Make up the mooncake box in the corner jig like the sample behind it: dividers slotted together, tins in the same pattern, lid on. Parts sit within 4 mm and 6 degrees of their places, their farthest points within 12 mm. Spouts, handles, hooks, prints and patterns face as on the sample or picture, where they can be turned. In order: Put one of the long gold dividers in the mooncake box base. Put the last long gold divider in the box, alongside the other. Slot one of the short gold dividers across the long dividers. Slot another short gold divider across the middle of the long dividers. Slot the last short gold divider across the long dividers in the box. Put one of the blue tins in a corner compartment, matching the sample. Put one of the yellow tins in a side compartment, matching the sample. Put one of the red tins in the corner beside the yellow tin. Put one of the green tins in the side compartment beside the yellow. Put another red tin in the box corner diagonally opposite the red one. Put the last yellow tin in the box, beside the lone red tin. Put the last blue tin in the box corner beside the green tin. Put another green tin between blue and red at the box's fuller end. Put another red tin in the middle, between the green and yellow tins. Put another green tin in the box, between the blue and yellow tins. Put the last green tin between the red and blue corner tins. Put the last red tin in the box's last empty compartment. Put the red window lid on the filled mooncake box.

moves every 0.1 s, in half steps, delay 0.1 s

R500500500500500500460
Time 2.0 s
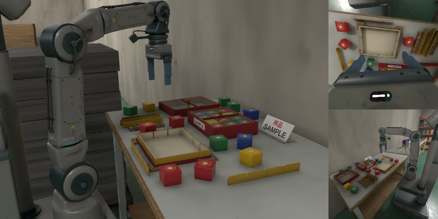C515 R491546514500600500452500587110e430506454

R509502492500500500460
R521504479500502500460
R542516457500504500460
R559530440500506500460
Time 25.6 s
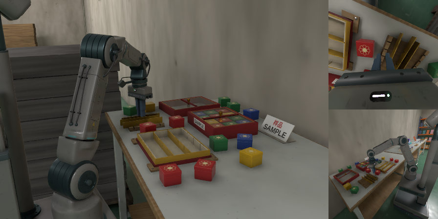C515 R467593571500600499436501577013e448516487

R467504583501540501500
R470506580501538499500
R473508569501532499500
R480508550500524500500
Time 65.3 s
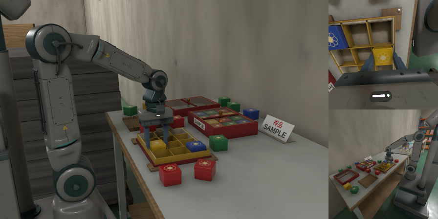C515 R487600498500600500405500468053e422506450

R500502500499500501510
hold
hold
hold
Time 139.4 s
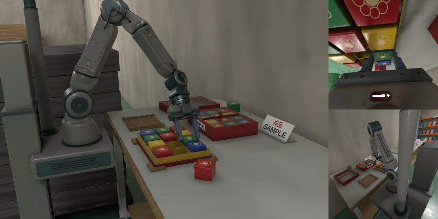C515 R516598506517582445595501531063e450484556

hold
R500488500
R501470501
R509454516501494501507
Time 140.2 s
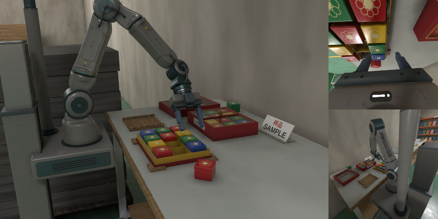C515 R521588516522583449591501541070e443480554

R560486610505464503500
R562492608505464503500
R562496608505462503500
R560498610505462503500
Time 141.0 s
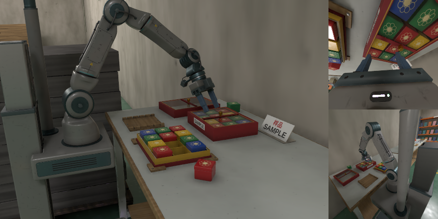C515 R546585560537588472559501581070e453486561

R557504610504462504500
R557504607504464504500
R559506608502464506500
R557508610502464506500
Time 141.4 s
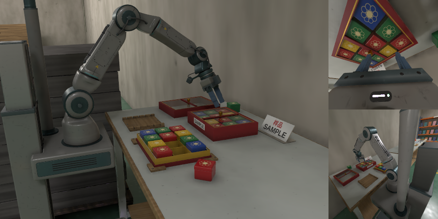C515 R558586582540590484536501593070e463494565

R557510607504464507500
R556510608502464506500
R556510608502462506500
R555512607502464506500
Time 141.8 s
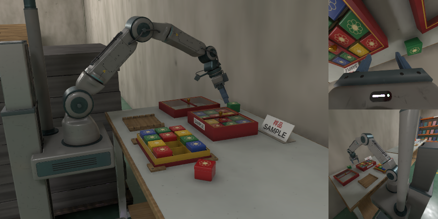C515 R570588604538592495511501599070e476507570

R554514600501466504500
R546514585501472504500
R533514564500478503500
R521508535501488501500
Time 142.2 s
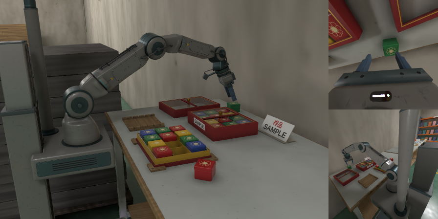C515 R580591624534594504488500599070e486525578

R509504516501494499500
hold
hold
hold
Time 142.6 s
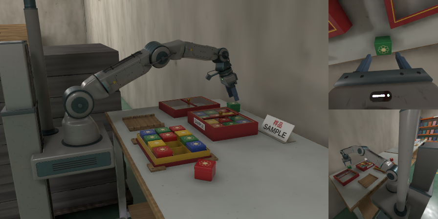C515 R582592627534594505484500599070e487528579

hold
R499514501
R500530503
R500538503
R501534501
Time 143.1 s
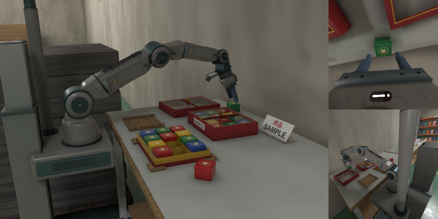C515 R582596627534594506484500599070e488529579

R500522500
R499514499
hold
hold
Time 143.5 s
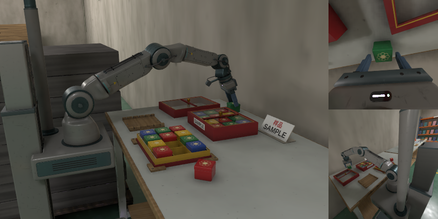C515 R582600627534594506484500599070e488530579

hold
R500500500500500500478
hold
hold
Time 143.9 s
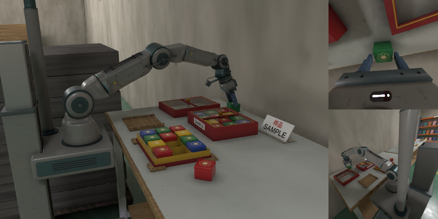C515 R582600627534594506484500599053e488530579

hold
R500488500
R500470500500500500493
R496446493500498500504
R488430481e489460475
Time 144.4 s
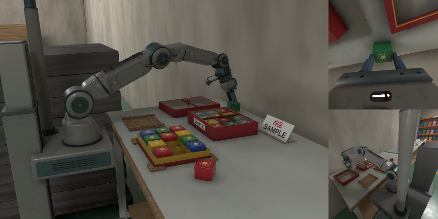C515 R582596627534594506484500599053e487528579

R477428456
R462440430500498500500
R452454409
R448466402500496500500
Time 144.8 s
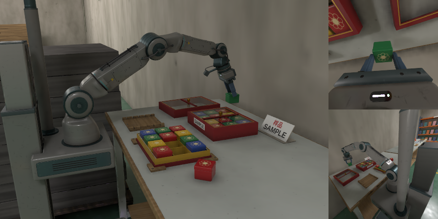C515 R576584617534594506483500598053e480511567

R446476400
R446482400499496501500
R445486399
R447490398499498501500
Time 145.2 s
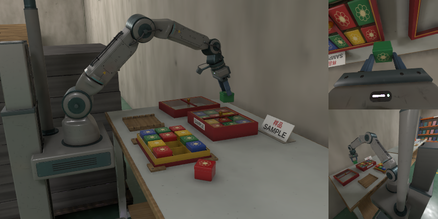C515 R565579597534594507480500598053e469496554

R444494397501498501500
R445494399500496500500
R447496398499496501500
R447498398499496501500
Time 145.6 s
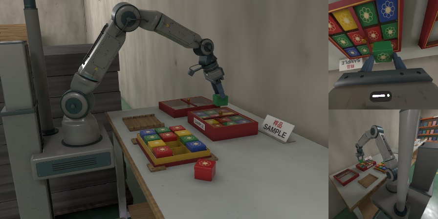C515 R554577576534594508478500598053e456486543

R447500398
R444500397500498500500
R445502399500496500500
R447504398
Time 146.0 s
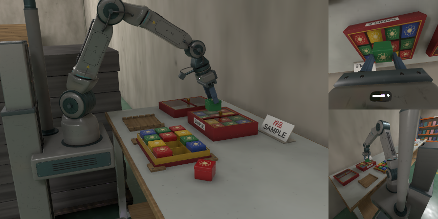C515 R542577555534594508476500597053e445481536

R447504398499498501500
R445504399499498501500
R444506397499496501500
R445508396
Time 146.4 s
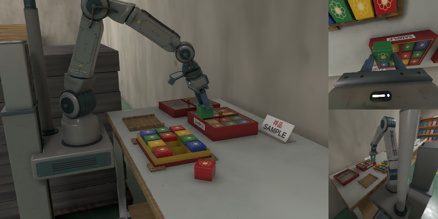C515 R531578534533594509474500597053e435478531

R447508398500496500500
R445508399500496500500e470496476
R445510399
R445512396499498501500
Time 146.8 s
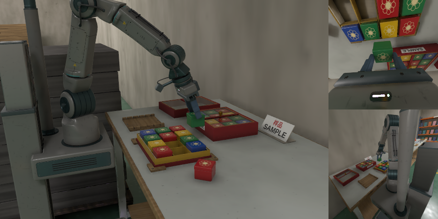C515 R520580514533594510472500596053e429477527

R449512401499496501500
R450514405
R457514421500498500500
R468514443500498500500
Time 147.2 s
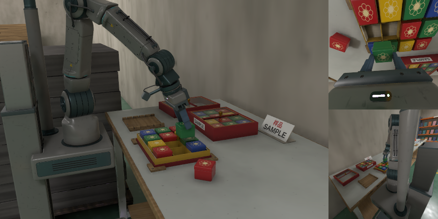C515 R509583494532594510470500595053e426478521

R481510466
R492506485
hold
hold
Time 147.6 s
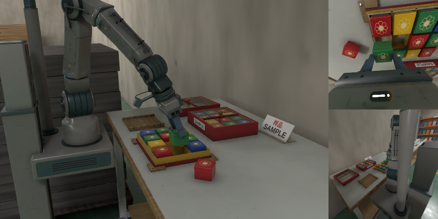C515 R506585488532594511469500595053e426478519

hold
hold
R501512501
R503528503
R503538503
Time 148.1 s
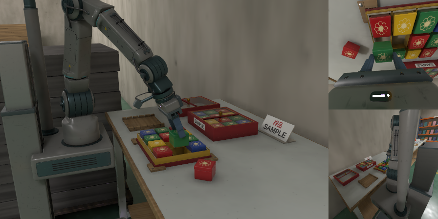C515 R506587488532594511469500595053e427479518

R500540503
R499538501
R500536500
R500532500
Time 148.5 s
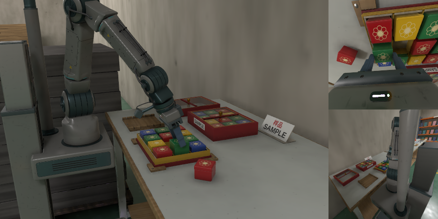C515 R506595488532594511469500595053e430481513

R500528500
R500516500
hold
hold
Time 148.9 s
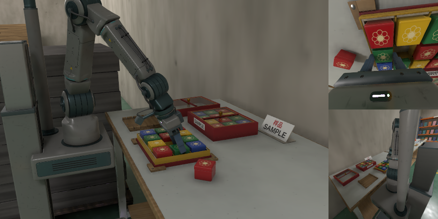C515 R506599488532594511469500595053e431482511

R500502500501500499510
hold
R500502500500500500500
hold
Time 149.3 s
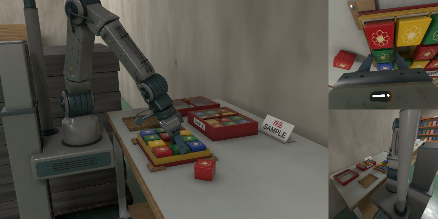C515 R506599488533594511469499595063e431482511

R500490500
R500474500
R505464493500506503500
R511466479498512507500
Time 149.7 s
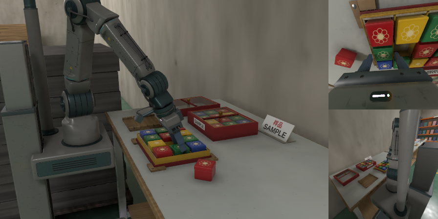C515 R506595488532594510470500595063e430481513

R520476466498520510506
R525484453496528514500
R529490448498532515500
R532492445498534515500
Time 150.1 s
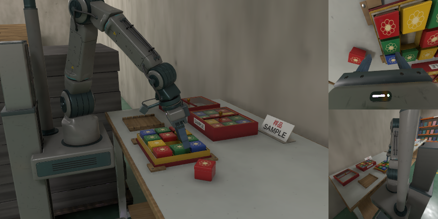C515 R511591479525597504488499599069e436482514

R530496447499534517500
R530498447499534517500
R529500448500534518500
R529502448502532517500
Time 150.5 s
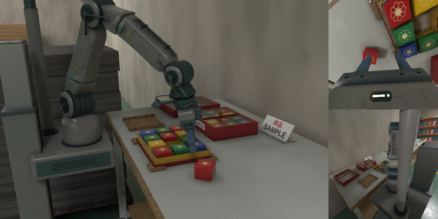C515 R517591468513599499512500599069e446487511

R528504451503532516500
R528508454502530514500e547542469
R523510463502526511500
R516512473502518509500
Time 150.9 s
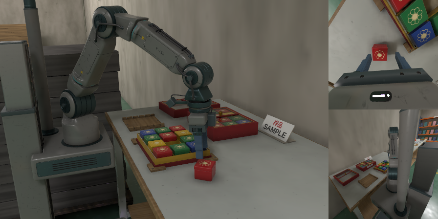C515 R522592459502600499532500595069e456496505

R509510484501510504500
R505506493500504503500
hold
hold
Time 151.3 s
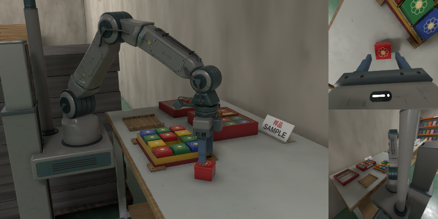C515 R524593457499600500537500593069e458498503

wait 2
R497512500500502500500
R496522501
R497528500
R500524500
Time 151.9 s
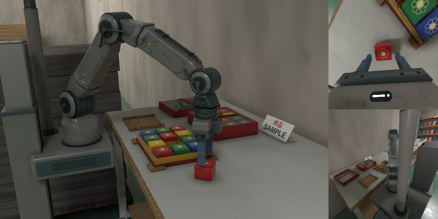C515 R523596457499600500538500593069e459499503

R500516500
R500508500
hold
R500502500
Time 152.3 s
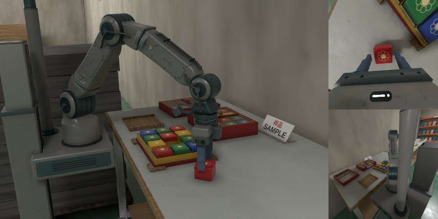C515 R523599457499600500538500593069e460500502

R500500500501500499478
hold
hold
hold
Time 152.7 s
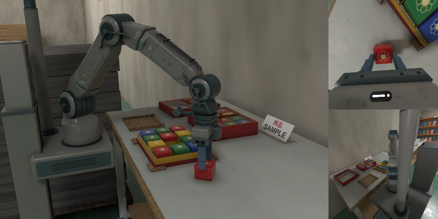C515 R523599457500600501538500593053e459500502

R499496501500502500493
R499480501500502500504
R497460508500504500500
R487444528500514500500
R474440549500526500500
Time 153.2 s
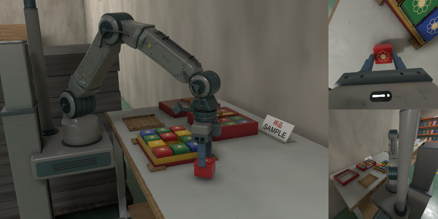C515 R523594458500600500540499592053e457496505

R468446566499534501500
R465460572500538500500
R464476574500540500500
R463482573501540501500
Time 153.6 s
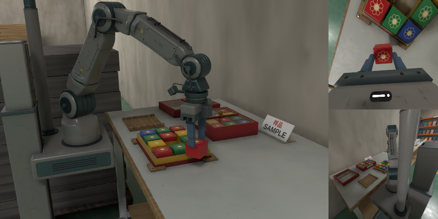C515 R516585471500600500561500579053e449487517

R463488573501538501500
R465490572501538501500
R463494573500540500500
R466498573500540500500
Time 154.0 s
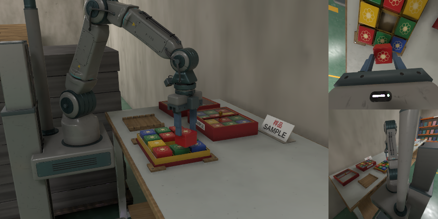C515 R509582486500600500580500559053e441481527

R466502570500538500500
R468504563500534500500
R474508549500526500500
R484512533503518500500
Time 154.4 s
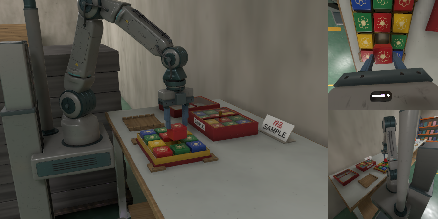C515 R502583500500600499593500537053e434478533

R493508517
hold
hold
hold
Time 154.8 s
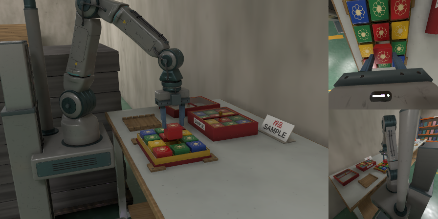C515 R501584503500600501595500532053e434477534

hold
R499518499497500500500
R499536499
R499546499
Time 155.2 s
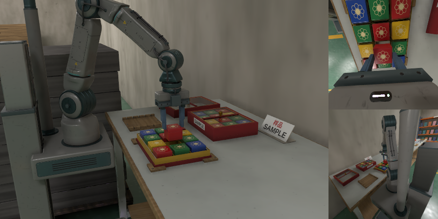C515 R501588503500600499595500532053e435478533

R499542499
R499538499
R500534500
R500520500
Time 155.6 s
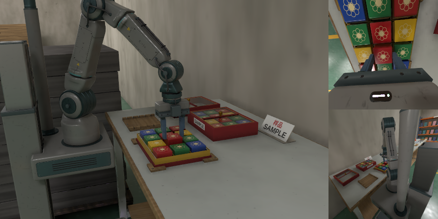C515 R501596503500600499595500532053e440480531

hold
hold
R500500500500500500510
R500500500500500500506
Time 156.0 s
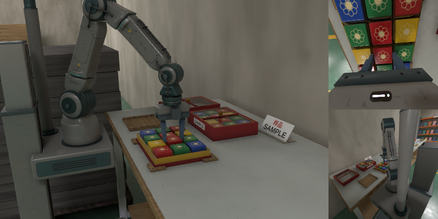C515 R501597503500600499595500532063e441480531

R500498500
R500488506
R503478516
R507474544500498500500
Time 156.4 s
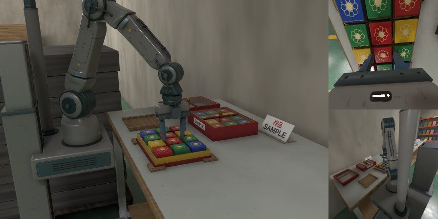C515 R501595504500600499595500532059e439479532

R511480573500498500475
R514484597
R518488607
R519488612501498499500
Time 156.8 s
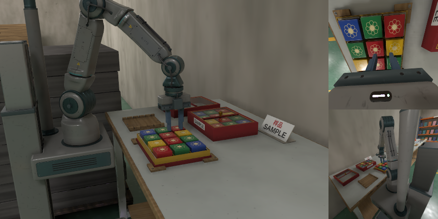C515 R504591521500600499595500532034e436478538

R519492612
R519492612501498501500
R519494612501498501500
R517494613
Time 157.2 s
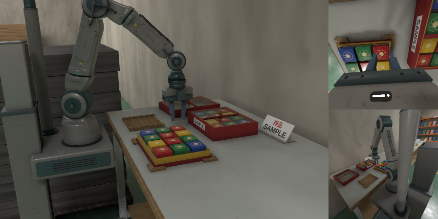C515 R508589544500600499594501534034e437478543

R517494613501498499500e517506519
R519494612
R518496610500498500500
R517498613
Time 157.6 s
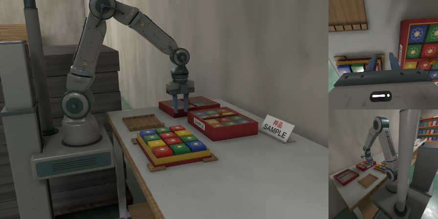C515 R512588567500600499594500535034e442479548

R519498614501498499500
R519498612503498500500
R518496610
R519498612500498500500
